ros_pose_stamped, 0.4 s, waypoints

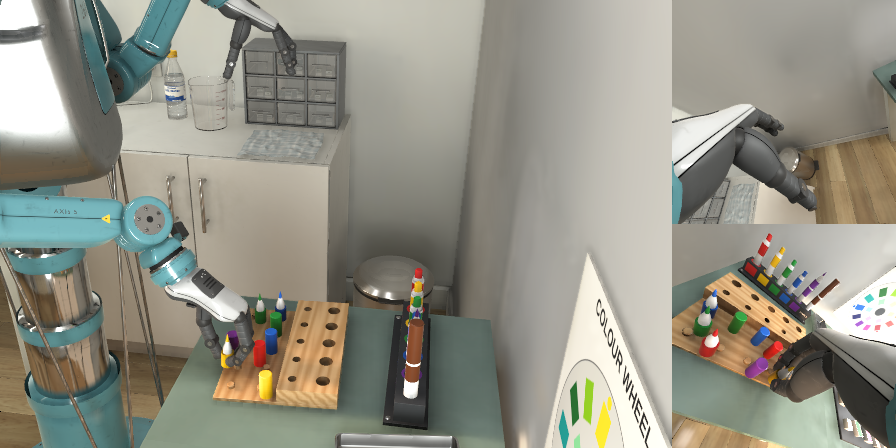R 245 -332 36, 0 0 -100, 77 -64 0, 9, tips 15 37 124, 24 62 125, 6 60 125. L 403 71 340, 0 0 -100, -100 0 0, 96, tips 15 12 123, 21 -106 124, 4 -106 125. Base. Camera 135 -1096 630, 30 84 -45, 94 -33 2
right_pose: {position: {x: 0.2450, y: -0.3323, z: 0.0355}, orientation: {x: 0.904, y: 0.427, z: 0.000, w: 0.001}}
right_gripper: {position: 0.0095}
right_thumb: {thumb_x: 0.0152, thumb_y: 0.0365, thumb_z: 0.1237}
right_index: {index_x: 0.0237, index_y: 0.0618, index_z: 0.1252}
right_middle: {middle_x: 0.0058, middle_y: 0.0602, middle_z: 0.1246}
left_pose: {position: {x: 0.4034, y: 0.0707, z: 0.3400}, orientation: {x: 0.707, y: -0.707, z: 0.000, w: 0.000}}
left_gripper: {position: 0.0960}
left_thumb: {thumb_x: 0.0152, thumb_y: 0.0120, thumb_z: 0.1231}
left_index: {index_x: 0.0212, index_y: -0.1057, index_z: 0.1242}
left_middle: {middle_x: 0.0041, middle_y: -0.1062, middle_z: 0.1253}
base: {forward: 0.0000, left: 0.0000, turn_left: 0.000}

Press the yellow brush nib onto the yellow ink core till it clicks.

right_pose: {position: {x: 0.2990, y: -0.3368, z: 0.0886}, orientation: {x: 0.902, y: 0.431, z: 0.001, w: 0.001}}
right_gripper: {position: 0.0000}
right_thumb: {thumb_x: 0.0169, thumb_y: 0.0530, thumb_z: 0.1176}
right_index: {index_x: 0.0219, index_y: 0.0516, index_z: 0.1220}
right_middle: {middle_x: 0.0058, middle_y: 0.0516, middle_z: 0.1208}
